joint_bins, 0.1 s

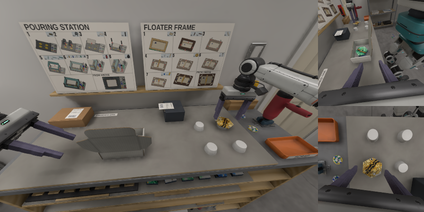R joints 89 63 -79 78 87 -99 -151, 499 -453 919, 0 0 -100, 24 97 0, 104. L joints 105 70 -109 89 145 -79 -86, 437 257 967, -9 -76 -64, -99 12 0, 60. Torso joints 305. Base. Head -12 35. Camera 156 -17 1291, 80 -16 -58, -20 -98 0

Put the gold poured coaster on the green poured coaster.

125 128 128 129 128 131 125 207 128 128 128 128 128 128 128 120 128 128 128 128 128 128
